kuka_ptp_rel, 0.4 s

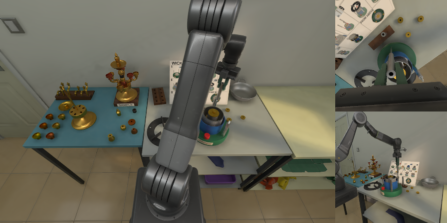R joints 24 42 70 0 68 13, 554 -289 1060, 0 0 -100, -59 -80 0, 18. Torso joints 535. Base. Head 0 48. Camera -89 -1 1575, 67 0 -75, 0 -100 0

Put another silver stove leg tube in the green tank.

PTP_REL {A1 -0.04, A2 2.22, A3 1.56, A4 -0.01, A5 -3.76, A6 0.04}
GRIP(0.0)
